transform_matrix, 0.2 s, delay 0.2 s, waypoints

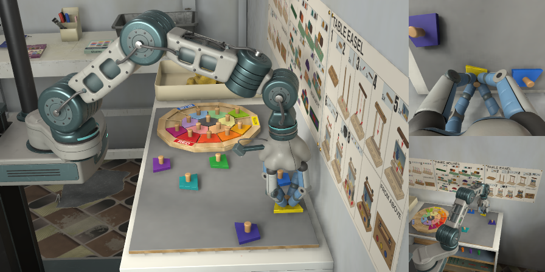R 650 -254 39, 9 1 -100, 70 71 7, 12, tips 0 -15 158, 15 0 158, 0 16 158, -16 0 159. Base. Camera 490 -1137 655, -2 89 -46, 100 1 -3
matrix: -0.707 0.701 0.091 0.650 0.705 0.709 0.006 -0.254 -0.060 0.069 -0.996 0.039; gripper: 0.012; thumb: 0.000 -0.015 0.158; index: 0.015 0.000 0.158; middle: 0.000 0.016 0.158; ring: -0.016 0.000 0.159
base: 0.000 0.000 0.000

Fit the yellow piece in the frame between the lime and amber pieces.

matrix: -0.709 0.699 0.090 0.650 0.702 0.712 0.004 -0.254 -0.061 0.066 -0.996 0.049; gripper: 0.000; thumb: 0.000 0.000 0.150; index: -0.005 0.000 0.146; middle: 0.000 -0.006 0.145; ring: 0.006 0.000 0.145
base: 0.001 0.000 -0.001
